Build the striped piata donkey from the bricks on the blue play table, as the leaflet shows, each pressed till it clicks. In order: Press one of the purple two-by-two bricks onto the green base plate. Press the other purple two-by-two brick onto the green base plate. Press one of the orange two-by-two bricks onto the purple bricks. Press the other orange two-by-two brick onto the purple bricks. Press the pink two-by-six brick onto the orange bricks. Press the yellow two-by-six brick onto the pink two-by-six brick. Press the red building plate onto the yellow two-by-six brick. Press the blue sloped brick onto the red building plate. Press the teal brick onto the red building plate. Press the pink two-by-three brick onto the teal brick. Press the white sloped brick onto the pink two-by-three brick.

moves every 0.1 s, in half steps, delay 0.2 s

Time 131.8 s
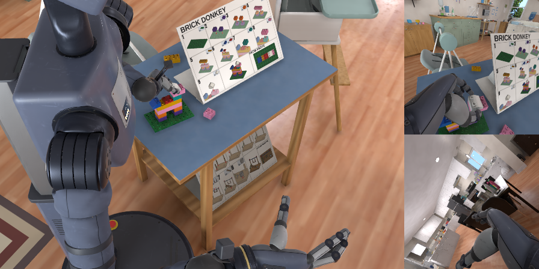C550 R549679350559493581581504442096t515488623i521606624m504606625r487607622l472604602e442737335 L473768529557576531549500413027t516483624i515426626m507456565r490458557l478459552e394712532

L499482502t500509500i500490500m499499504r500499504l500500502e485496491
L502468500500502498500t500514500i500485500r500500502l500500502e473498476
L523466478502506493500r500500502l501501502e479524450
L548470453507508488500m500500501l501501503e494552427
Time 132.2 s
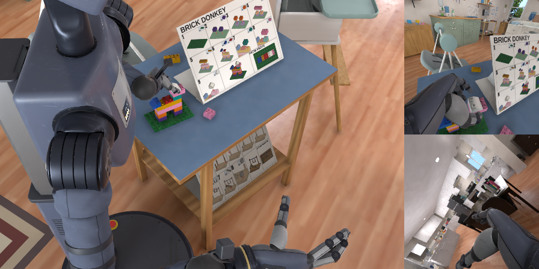C550 R549679350559493581581505442096t515488623i521606624m504606625r487607622l472604602e442737335 L473766529557576531549499413036t515488625i515418626m506457573r490458563l478460556e393712531

L560472437511510481500r500501501e509562421
L560474429512514476500r500501501
L556476421507516486500r500501501
L550478415499516502500e530552424
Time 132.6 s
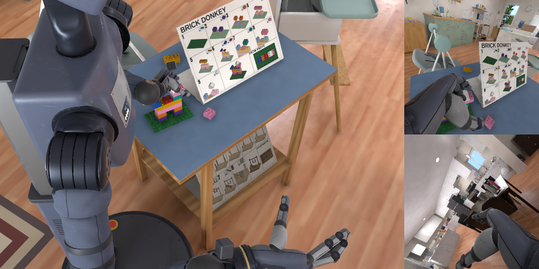C550 R549679350559493581581505442096t515488623i521606624m504606625r487607622l472604602e442737335 L483759518566568531543500410050t515498624i515409626m506456574r490459565l479461559e391720518

L535478412495514514500e518546400
L520476416494512516500e519536413
L512476433495510512500
L508480452
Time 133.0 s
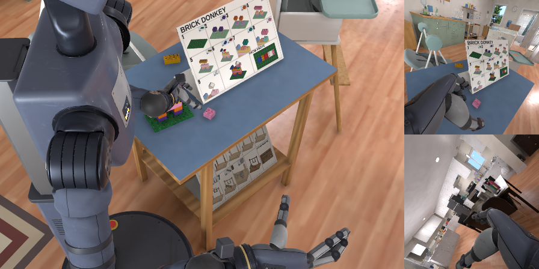C550 R549679350559493581581504442096t515488623i521606624m504606625r487607622l472604602e442737335 L492754500567570523533500406051t515498624i515409626m506456574r490460566l479461560e397731502

L504490476
hold
hold
hold
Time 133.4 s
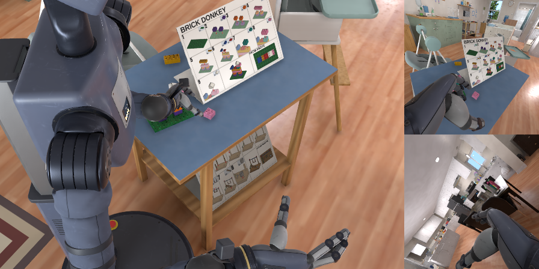C550 R549679350559493581581504442096t515488623i521606624m504606625r487607622l472604602e442738335 L493751491565573520530500405051t515498624i515409626m506456574r490460566l479461560e400735492

L500500500
hold
hold
hold
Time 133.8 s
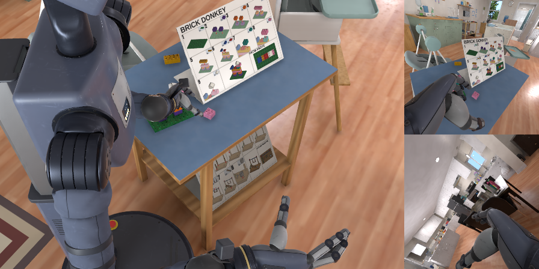C550 R549679350559493581581504442096t515488623i521606624m504606625r487607622l472604602e442738335 L493751491566573520530500404051t515498624i515409626m506456574r490460566l479461560e400735492

hold
hold
hold
hold
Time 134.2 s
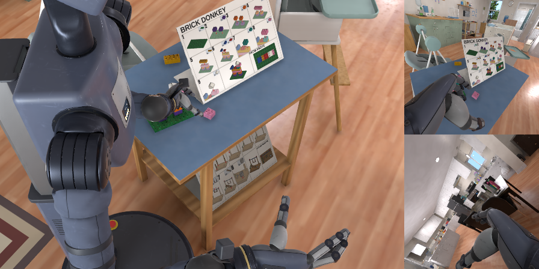C550 R549679350559493581581504442096t515488623i521606624m504606625r487607622l472604602e442738335 L493751491566573520530500404051t515498624i515409626m506456574r490460566l479461560e400735492

done
